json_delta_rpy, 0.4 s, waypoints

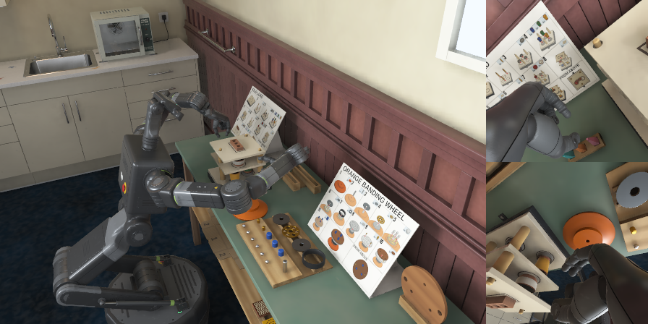R 514 -204 201, -43 90 -9, -7 -13 -99, 52, tips 15 13 124, 24 80 125, 6 81 125, -10 41 66, -22 39 59. L 483 200 175, 0 0 -100, -100 -1 0, 14, tips 15 -26 124, 15 -68 126, 6 -43 75, -10 -40 66, -22 -39 60. Base. Camera -83 -1590 1120, 30 81 -51, 93 -37 -4

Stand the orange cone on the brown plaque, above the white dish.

{"right": {"position": {"x": -0.1, "y": 0.4, "z": 0.7}, "thumb": {"thumb_x": 0.1, "thumb_y": 0.6, "thumb_z": 0.0}, "index": {"index_x": 0.0, "index_y": -0.5, "index_z": 0.0}, "middle": {"middle_x": 0.0, "middle_y": 0.1, "middle_z": 0.0}, "ring": {"ring_x": 0.0, "ring_y": 0.0, "ring_z": 0.2}, "little": {"little_x": 0.7, "little_y": -0.2, "little_z": -0.3}}, "left": {"position": {"x": -2.2, "y": 57.1, "z": -69.3}, "rotation": {"roll": 0.0, "pitch": 0.1, "yaw": -0.5}, "grip": 0.04, "thumb": {"thumb_x": 1.2, "thumb_y": -10.4, "thumb_z": -3.0}, "index": {"index_x": 1.5, "index_y": 12.1, "index_z": -3.5}, "middle": {"middle_x": 0.0, "middle_y": -0.2, "middle_z": -2.5}, "ring": {"ring_x": 0.0, "ring_y": 0.0, "ring_z": -1.3}, "little": {"little_x": 1.1, "little_y": 0.0, "little_z": -1.2}}, "base": {"forward": -0.1, "left": 0.0, "turn_left": 0.0}}
